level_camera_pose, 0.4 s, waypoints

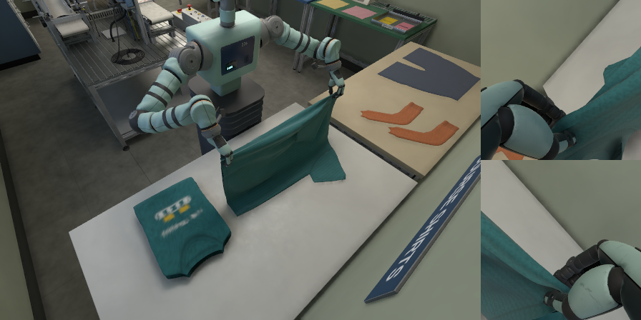R -53 656 519, -2 100 3, 63 4 -78, 0, tips 14 35 103, 18 47 105, 4 48 105. L 426 656 906, -2 100 3, -63 -4 78, 1, tips 13 -36 103, 17 -49 105, 4 -49 105. Base. Camera 928, 0 78 62, 100 0 0
R487664380498600503563504422000t500500500i500500500m500500500 L607664476498600503437496578001t500500500i500500500m500500500 B500500500

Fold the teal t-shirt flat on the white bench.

R478679391495600507562509422000t502526486i499481490m500490495 L598679488495600506437492578000t504475486i499520491m500510495
